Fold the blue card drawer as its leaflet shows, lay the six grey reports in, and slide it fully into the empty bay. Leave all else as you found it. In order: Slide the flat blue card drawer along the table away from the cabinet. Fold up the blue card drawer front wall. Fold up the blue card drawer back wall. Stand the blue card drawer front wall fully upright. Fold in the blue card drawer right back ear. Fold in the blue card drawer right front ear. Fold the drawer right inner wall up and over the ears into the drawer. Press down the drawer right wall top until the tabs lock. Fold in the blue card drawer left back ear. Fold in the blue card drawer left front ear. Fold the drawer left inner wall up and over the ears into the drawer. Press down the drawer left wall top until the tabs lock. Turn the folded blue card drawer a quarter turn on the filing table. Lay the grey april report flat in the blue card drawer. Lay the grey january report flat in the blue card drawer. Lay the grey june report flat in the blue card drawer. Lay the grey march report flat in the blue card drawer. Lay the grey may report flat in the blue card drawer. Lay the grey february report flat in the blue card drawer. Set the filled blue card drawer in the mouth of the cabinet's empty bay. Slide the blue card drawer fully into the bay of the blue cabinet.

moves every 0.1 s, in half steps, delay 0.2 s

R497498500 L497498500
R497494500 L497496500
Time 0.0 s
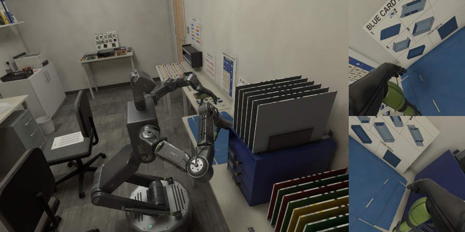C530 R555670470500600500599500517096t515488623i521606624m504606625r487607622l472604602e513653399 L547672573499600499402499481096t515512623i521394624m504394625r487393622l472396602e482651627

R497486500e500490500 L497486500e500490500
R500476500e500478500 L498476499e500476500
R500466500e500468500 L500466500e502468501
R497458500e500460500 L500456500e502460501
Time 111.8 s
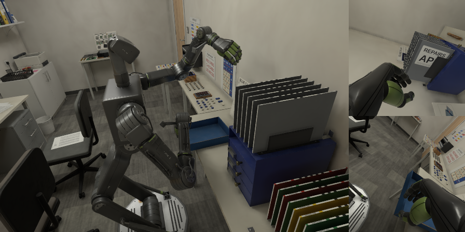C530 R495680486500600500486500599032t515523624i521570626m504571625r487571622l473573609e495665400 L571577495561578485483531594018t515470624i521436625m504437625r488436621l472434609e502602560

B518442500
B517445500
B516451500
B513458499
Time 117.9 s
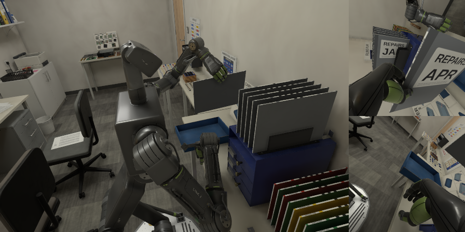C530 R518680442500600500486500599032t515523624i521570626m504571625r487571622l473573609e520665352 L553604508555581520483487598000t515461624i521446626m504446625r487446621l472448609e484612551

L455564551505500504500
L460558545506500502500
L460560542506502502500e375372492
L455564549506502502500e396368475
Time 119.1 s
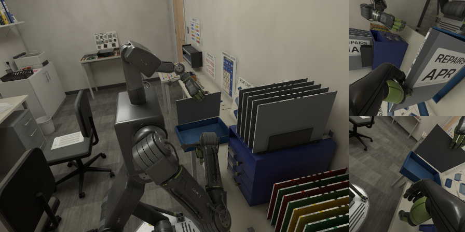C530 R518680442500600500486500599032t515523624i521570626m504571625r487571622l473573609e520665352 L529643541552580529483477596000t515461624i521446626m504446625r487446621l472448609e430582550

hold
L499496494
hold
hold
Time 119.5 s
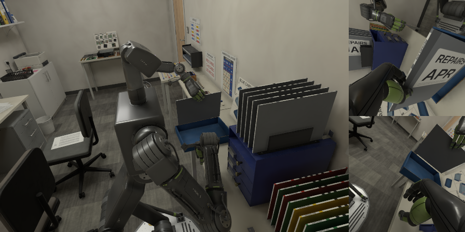C530 R518680442500600500486500599032t515523624i521570626m504571625r487571622l473573609e520665352 L529643540552580529483476596000t515461624i521446626m504446625r487446621l472448609e430582550

hold
L498504506495498504500
L499518514492496507500
L500538513
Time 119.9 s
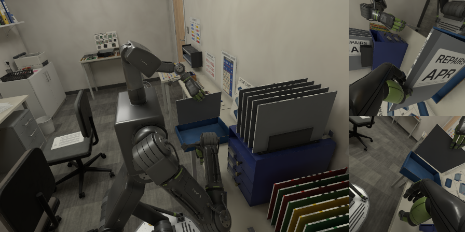C530 R518680442500600500486500599032t515523624i521570626m504571625r487571622l473573609e520665352 L529643540552580529483476596000t515461624i521446626m504446625r487446621l472448609e430582550

L499556504503498502500
L499560502
L498554503504500501500
L495538506506500499500t498485494m500503499
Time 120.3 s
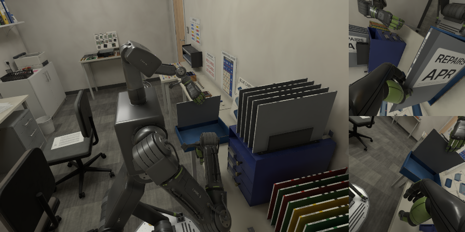C530 R518680442500600500486500599032t515523624i521570626m504571625r487571622l473573609e520665352 L529652543549583528482478596000t515461624i521446626m504446625r487446621l472448609e432585552

L495522506506500499500t498488496i499507497m500502499
L498508503t499496499i500502499m500501500
Lt500501500i500499500m500499500r500499500l500499500
Lt500503500i500497500m500497500r500496500l500496500
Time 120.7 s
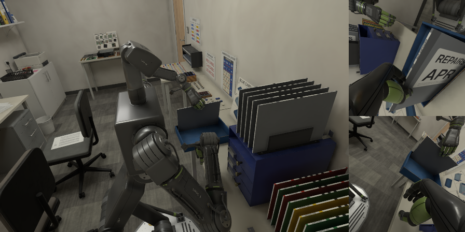C530 R518680442500600500486500599032t515523624i521570626m504571625r487571622l473573609e520665352 L528661545549582531482475595000t515461624i521446626m504446625r487446621l472448609e434587553

Lt500505500i500495500m500495500r500494500l499494500
Lt500517500i500483500m500486500r500488500l500483500
Lt500514500m500486500
Li500490500r500489501l500488500
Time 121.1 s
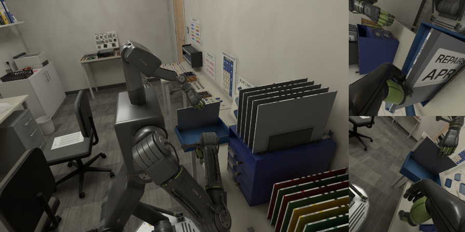C530 R518680442500600500486500599032t515523624i521570626m504571625r487571622l473573609e520665352 L528662545548582531482475595006t515464624i521442626m504443625r487442621l472445609e434587553

Lr500493501l501492500
hold
Lm500499500
Ll500499500
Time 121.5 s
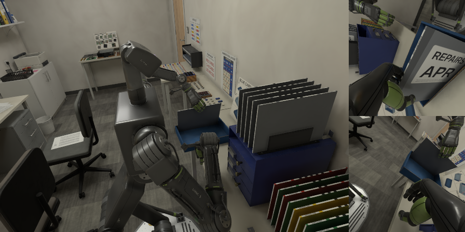C530 R518680442500600500486500599032t515523624i521570626m504571625r487571622l473573609e520665352 L528662545548582531482475595034t515478624i521428626m504429625r487429622l472429609e434587553

L499498494
L500502480499498494500
L503508464500494490500
L506516449501496493500
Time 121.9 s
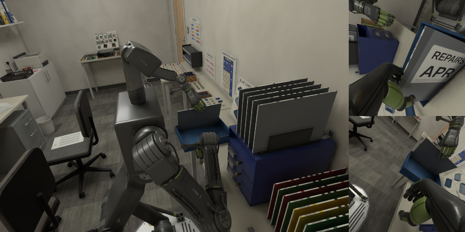C530 R518680442500600500486500599032t515523624i521570626m504571625r487571622l473573609e520665352 L528662544549582531481475595035t515478624i521428626m504428625r487428622l473426609e434587553

L511526440
L513536437
L515542438
L515550441
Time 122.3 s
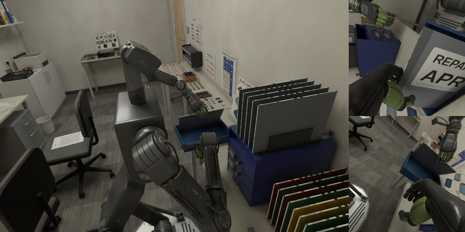C530 R518680442500600500486500599032t515523624i521570626m504571625r487571622l473573609e520665352 L530667533551580532478476594035t515478624i521428626m504428625r487427622l473426609e436589554

L512554446r500501499
L510552452r500502499
L507548458
L507542462501498498500
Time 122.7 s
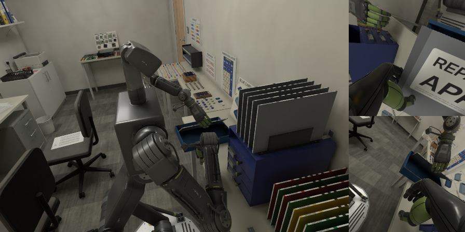C530 R518680442500600500486500599032t515523624i521570626m504571625r487571622l473573609e520665352 L533679521551580532479476595035t515478624i521428626m504428625r487427622l473426609e444601556

L506532466
L506520469
L504514472
L504506475
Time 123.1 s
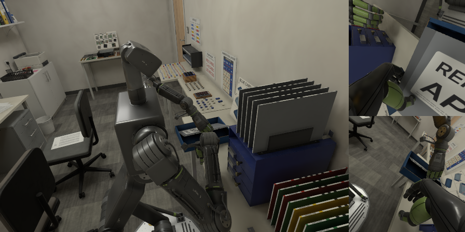C530 R518680442500600500486500599032t515523624i521570626m504571625r487571622l473573609e520665352 L535688513551579533478476594035t515478624i521428626m504428625r487428621l473426609e449612556

L503496477r500499501
L502474481
L503454487498500499500
L504438488494500498500
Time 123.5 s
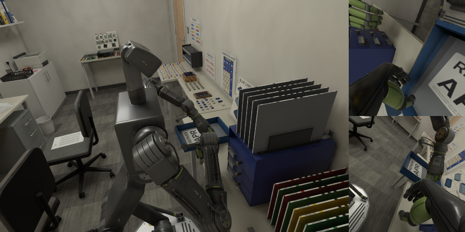C530 R518680442500600500486500599032t515523624i521570626m504571625r487571622l473573609e520665352 L536689508551579533478476594035t515478624i521428626m504428625r487428622l473426609e451618555

L507430485491500498500
L510422480487500497500
L512422479484502498500
L512420479485502496500
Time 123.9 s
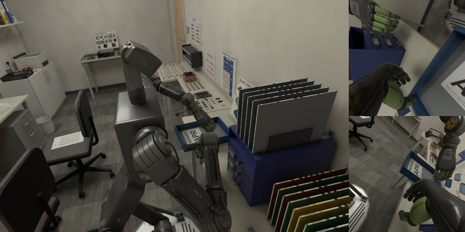C530 R518680442500600500486500599032t515523624i521570626m504571625r487571622l473573609e520665352 L538675505552580528477481596035t515478624i521428626m504428625r487428622l473426609e450613556

L512426481485500496500
L507454488
L501484496
L498496496498500499500
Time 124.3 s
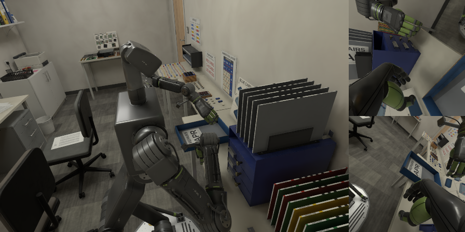C530 R518680442500600500486500599032t515523624i521570626m504571625r487571622l473573609e520665352 L541659501554582519477493597035t515478624i521428626m504428625r487428622l473426609e450609557

hold
hold
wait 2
L516462482497502500500
L533424467494502498500
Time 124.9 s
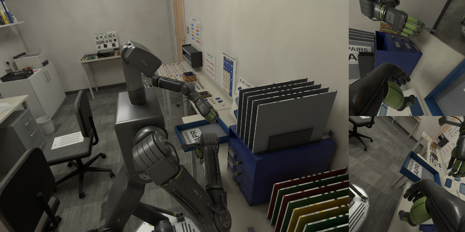C530 R518680442500600500486500599032t515523624i521570626m504571625r487571622l473573609e520665352 L541658500555582518477493597035t515478624i521428626m504428625r487428622l473426609e450609557

L538410464492502497500
L538410464491502498500
L538410464491502498500
L538410461491504498500
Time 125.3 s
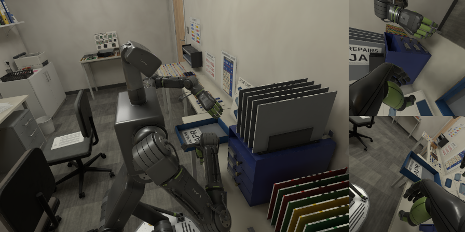C530 R518680442500600500486500599032t515523624i521570626m504571625r487571622l473573609e520665352 L547645495556582514479498598035t515478624i521428626m504428625r487428622l473426609e458615556

L537412463492504497500
L537412463492502497500
L538412461491502498500
L539414459491502498500t500495500i500506500m500505500r500506500l500504500
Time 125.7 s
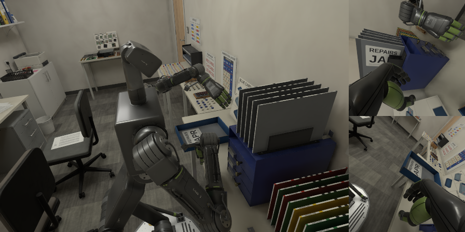C530 R518680442500600500486500599032t515523624i521570626m504571625r487571622l473573609e520665352 L556626487557582507481505598035t515478624i521428626m504428625r487428622l473426609e477619552

L543416457491502498500
L545418454491500495500m500505500l500504500
L547420453491500495500i500502499m499500500l500503500
L547422453490500497500t500493499i499505499m500501500
